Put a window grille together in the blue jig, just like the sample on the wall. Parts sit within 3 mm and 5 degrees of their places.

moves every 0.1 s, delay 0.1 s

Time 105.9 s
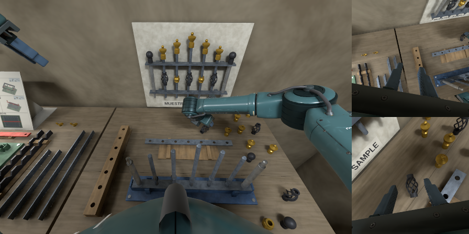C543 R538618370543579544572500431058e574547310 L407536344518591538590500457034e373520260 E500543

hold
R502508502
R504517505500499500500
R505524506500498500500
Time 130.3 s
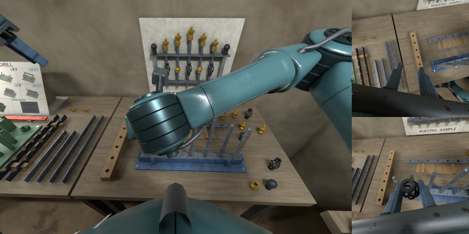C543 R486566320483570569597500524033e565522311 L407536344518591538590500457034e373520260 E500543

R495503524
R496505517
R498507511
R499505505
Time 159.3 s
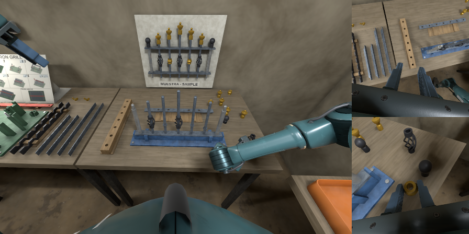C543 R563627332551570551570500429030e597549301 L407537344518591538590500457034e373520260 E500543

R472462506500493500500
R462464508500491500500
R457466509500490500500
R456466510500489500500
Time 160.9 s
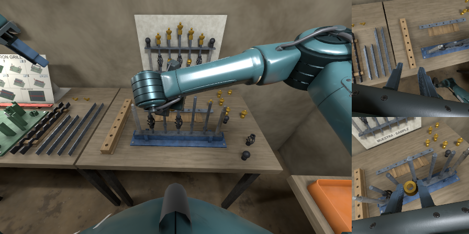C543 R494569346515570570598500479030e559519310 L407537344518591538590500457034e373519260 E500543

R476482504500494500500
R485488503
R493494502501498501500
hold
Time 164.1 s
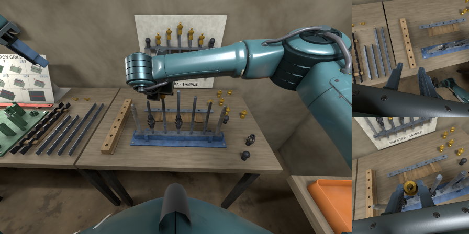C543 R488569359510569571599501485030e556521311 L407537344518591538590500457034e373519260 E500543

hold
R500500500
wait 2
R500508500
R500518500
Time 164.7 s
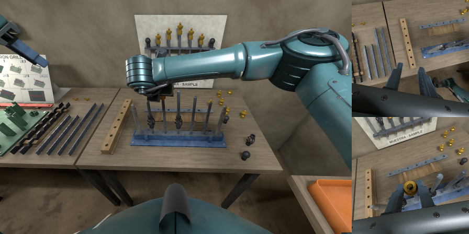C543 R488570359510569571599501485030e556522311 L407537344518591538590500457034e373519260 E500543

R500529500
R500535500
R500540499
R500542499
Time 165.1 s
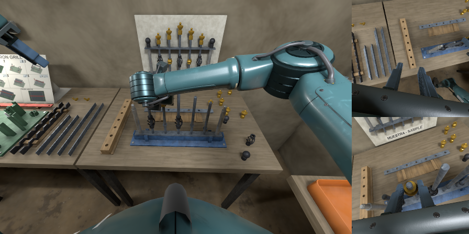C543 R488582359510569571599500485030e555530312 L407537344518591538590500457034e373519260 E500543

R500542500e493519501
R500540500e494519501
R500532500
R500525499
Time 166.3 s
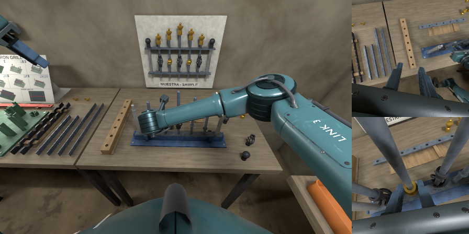C543 R488607359510569572599500485031e552542312 L407537344518590538590500457034e373520260 E500543

hold
hold
R500498495
R498495487
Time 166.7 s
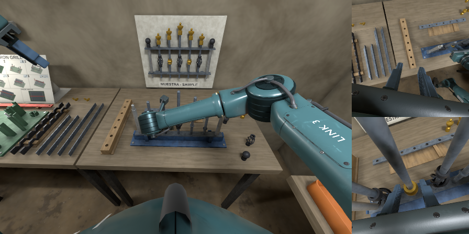C543 R488607358510569571599500485040e552542312 L407537344518591538590500457034e373520260 E500543

R503494478500501500500
R512495470500504500500
R527498468500508500500
R541502472500512500500e522497501
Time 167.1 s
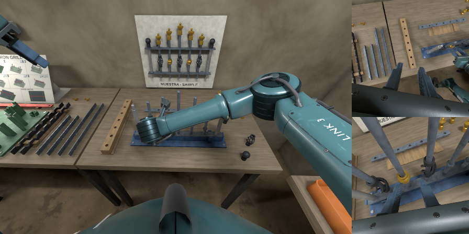C543 R493605347514569571598501480040e555541313 L407537344518590538590500457034e373520260 E500543

R551506476499514499500
R554507478499515499500
R555506478500515500500
R555507479500516500500
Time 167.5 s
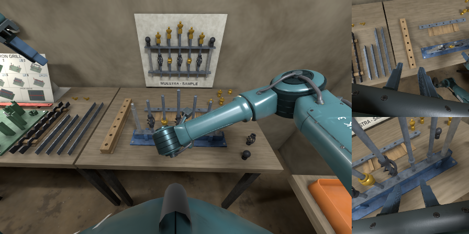C543 R515606337528569566592501461040e568540312 L407536344518590538590500457034e373519260 E500543

R556507484500516499500
R558508490500516499500e537501491
R558508497500516500500
R557507503499516500500
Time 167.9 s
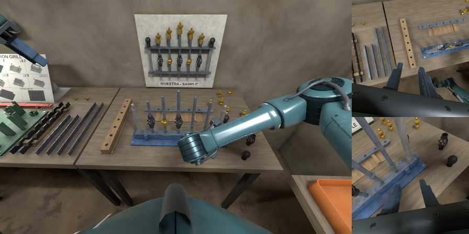C543 R539610333542569558581501441040e584543308 L407537344518590538590500457034e373520260 E500543

R556507509499515499500
R555506516500515499500
R553506519500515500500e528495485
R552506519500514500500
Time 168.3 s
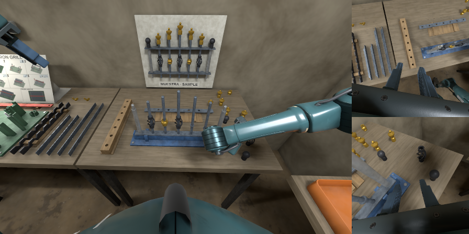C543 R562613338554570547565500424040e598542302 L406537344518591538590500457034e373520260 E500543

R549505518500513500500
R543505516500512500500
R533504512500510500500
R523502509500506500500
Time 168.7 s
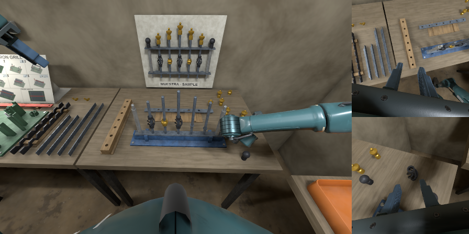C543 R580615345562570537551500414040e605542297 L406537344518590538590500457034e373520260 E500543

R513501505501503500500
hold
R501500500
hold
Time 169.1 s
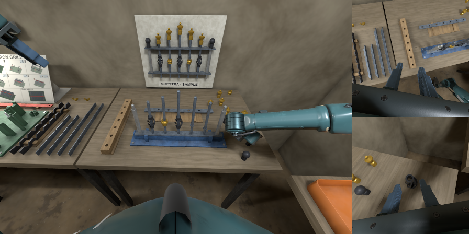C543 R584616347563569535549500413040e607542296 L407537344518590538590500457034e373520260 E500543

hold
R504508503500500500518
R508516506
R511523508e498508501
R513526509e496510502
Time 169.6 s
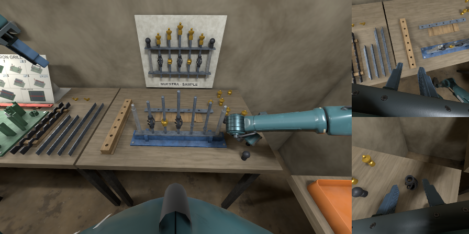C543 R587621349563569535549500413058e606544296 L407537344518591538590500457034e373519260 E500543

R512523508e496509502
R509518506
R507515504
R506512503
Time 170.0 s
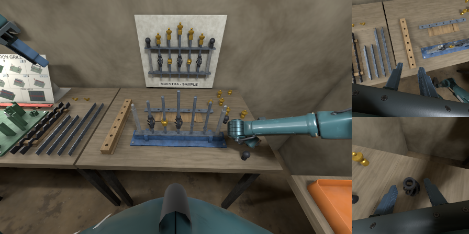C543 R591630352563569535549500413058e605548296 L407537344518590538590500457034e373519260 E500543

R503507502
R501502501
hold
hold
R500500500500500500460
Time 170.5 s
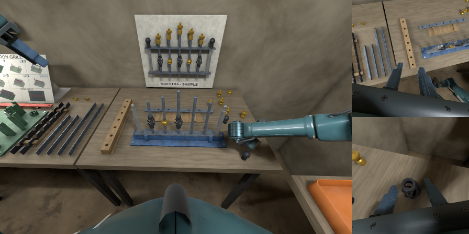C543 R592631352563569535549500413058e605549296 L407537344518591538590500457034e373519260 E500543

R500500500500500500460
R500500500500500500460
R500500500500500500460
R500500500500500500461
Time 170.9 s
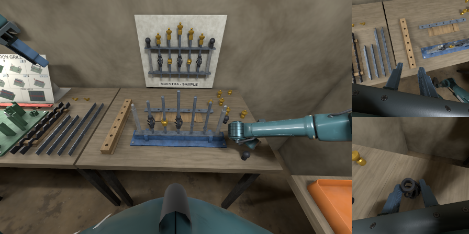C543 R592631352563569535549500413036e605549296 L407537344518591538590500457034e373519260 E500543

hold
R500495500
R500487500
R498476499500499500500
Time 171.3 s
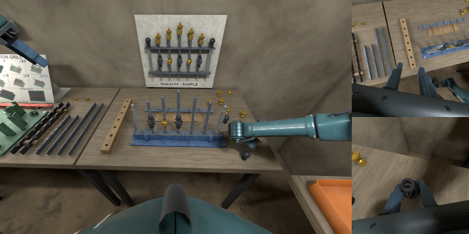C543 R592629352563569535549500413035e606547296 L407537344518591538590500457034e373519260 E500543

R495465498500497500500
R490457496500494500500
R484453494499490500500e513474491
R479452492499487500500e510472491
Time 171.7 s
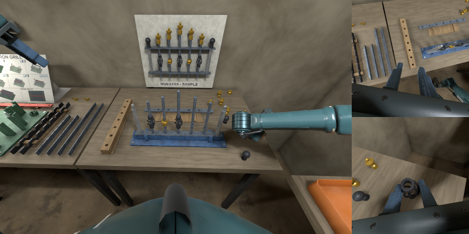C543 R587612350559570541557500418035e611539293 L407537344518591538590500457034e373519260 E500543

R475454491500486499500
R470456492500485500500
R465459493500485500500
R460463495500485500500
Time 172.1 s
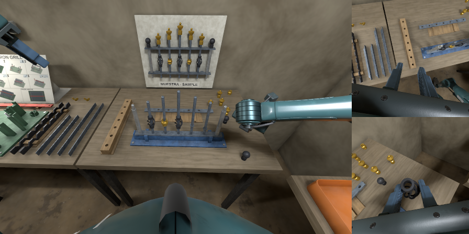C543 R575593347549570553573500432035e613530290 L407537344518591538590500457034e373520260 E500543

R455469495500486500500e486482510
R453472496500486500500e481482513
R452472496500486500500e480482513
R452472496500486500500
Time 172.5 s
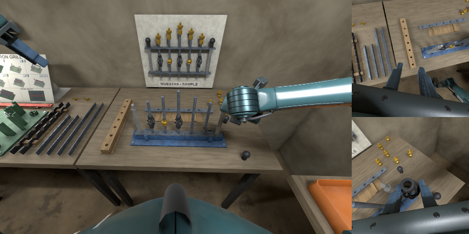C543 R556580345537569562586500449035e606522295 L407537344518591538590500457034e373519260 E500543

R451473496500486500500
R454475497500486500500
R460478497500488500500
R470483497500491500500e485487505
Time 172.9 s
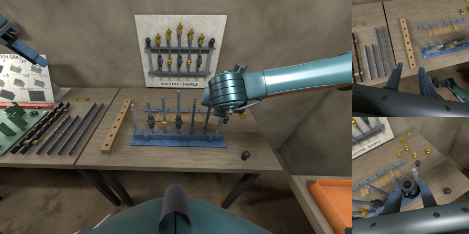C543 R537570343524569568594500466035e596517300 L407537344518591538590500457034e373519260 E500543

R479488498500494500500
R487493499500496501500
R495497500
hold
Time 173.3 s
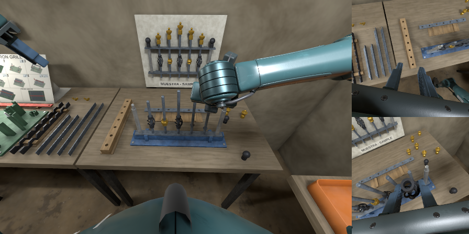C543 R530566342519570569596500473035e593514301 L407537344518591538590500457034e373519260 E500543

hold
hold
R502500506
R504500514
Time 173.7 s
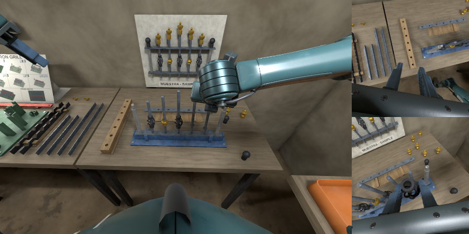C543 R531566343519569569596501473035e593514300 L407537344518590538590500457034e373519260 E500543

R506500522
R507500527
R507501527
R507503523
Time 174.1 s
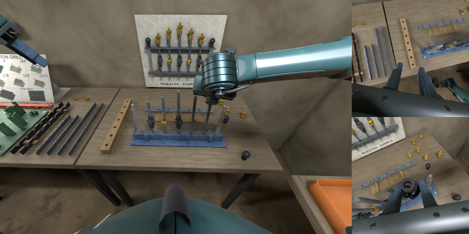C543 R533566354520570569596500472035e595516300 L407537344518591538590500457034e373519260 E500543

R505505517
R503507511
R502505505
hold
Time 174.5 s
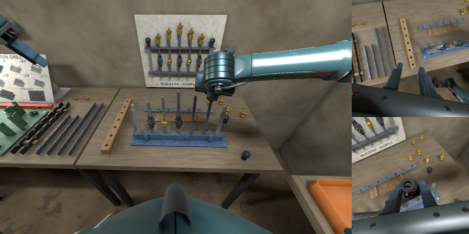C543 R535569359520569569596500472035e595518301 L407537344518591538590500457034e373519260 E500543

R500500500
hold
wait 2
R499501499
R499503499
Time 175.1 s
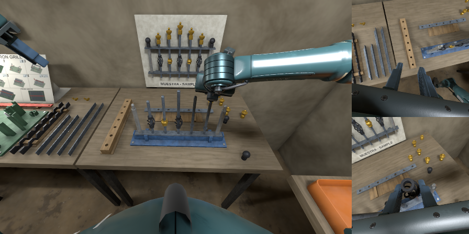C543 R535569359519569569596501472035e595518301 L407537344518591538590500457034e373519260 E500543

R499504500e497498501
R500504500
R500504500
R501505500
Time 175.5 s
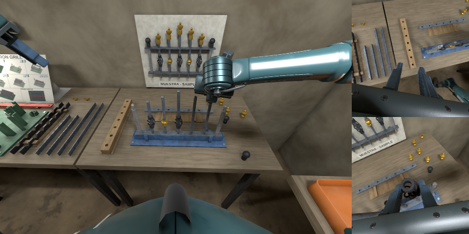C543 R535571359519569569596501472035e594518301 L407537344518590538590500457034e373519260 E500543

R500504500
R500504500
R500503500
hold
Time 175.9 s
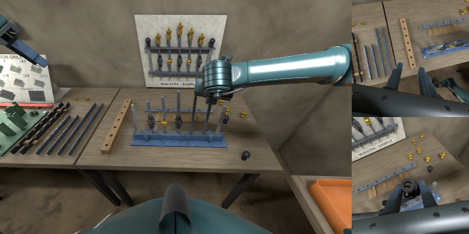C543 R535573359519569569596500472035e594519301 L407537344518591538590500457034e373519260 E500543

hold
R500508500
R500517500
R500528500
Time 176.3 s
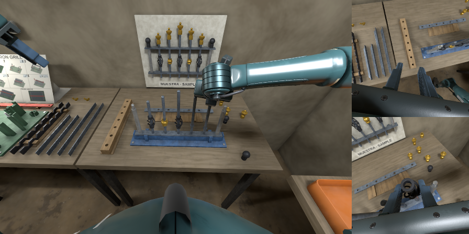C543 R535576359520570569596501472033e594521302 L407537344518590538590500457034e373519260 E500543

R500535500
R500540499
R500541499e493519506
R500540500
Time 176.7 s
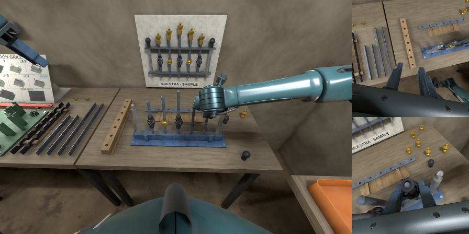C543 R535592359520570569596500472033e592529304 L407537344518591538590500457034e373519260 E500543

R500537500
R500531499
R499523500
R500517500
